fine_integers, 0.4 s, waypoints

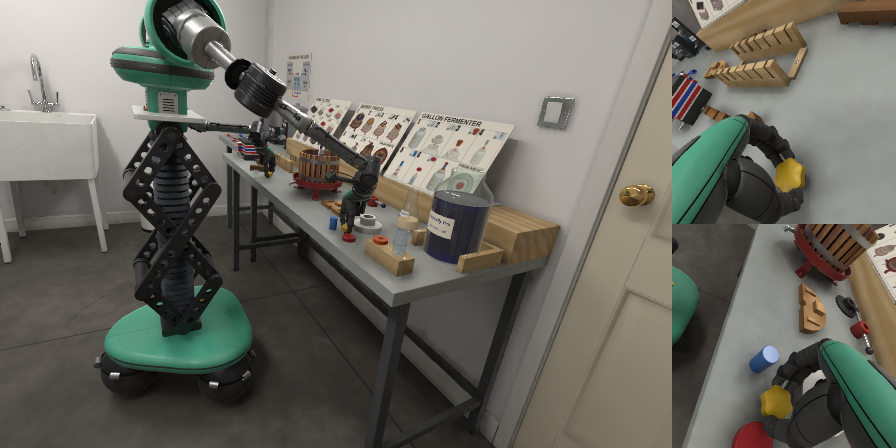R 418 -452 807, 0 0 -100, 32 95 0, 29, tips 15 20 124, 24 64 126, 5 64 125, -10 40 62, -21 40 56. L 400 234 808, 0 -1 -100, -66 -75 0, 30, tips 15 -23 124, 24 -68 125, 6 -68 125, -10 -40 60, -21 -40 54. Base. Camera -134 -1293 1184, 49 80 -35, 87 -48 10
41813,-45159,80746,-5026,-30965,22,2899,1531,2020,12429,2446,6428,12558,540,6410,12533,-960,4010,6162,-2076,3956,5601,40045,23440,80767,29372,-11000,68,2967,1530,-2332,12434,2396,-6810,12526,634,-6787,12515,-980,-3980,5972,-2106,-3966,5392,0,0,0

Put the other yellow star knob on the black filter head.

41743,-45158,83617,-5046,-30976,-33,1398,1727,5005,11537,2195,4976,12108,514,5060,11988,-954,4102,5690,-2109,4056,5261,40061,23419,83653,29375,-10998,57,1492,1728,-4825,11739,2209,-5659,12200,540,-5583,12115,-973,-4157,5615,-2131,-4114,5163,20,-10,-1
